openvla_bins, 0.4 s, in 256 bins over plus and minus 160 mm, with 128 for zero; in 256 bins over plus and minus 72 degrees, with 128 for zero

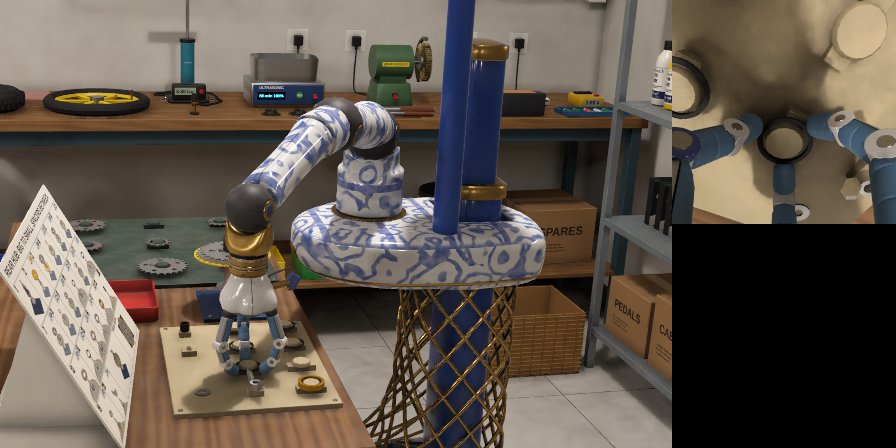R -139 216 1615, -3 96 28, 23 28 -93, 38, tips 0 -26 147, 24 14 147, -24 14 147. Base. Camera 689, 4 -96 -28

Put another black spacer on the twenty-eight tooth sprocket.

128 117 126 128 128 128 42 128 128 128 128 128 128 128 128 128 128 128 128
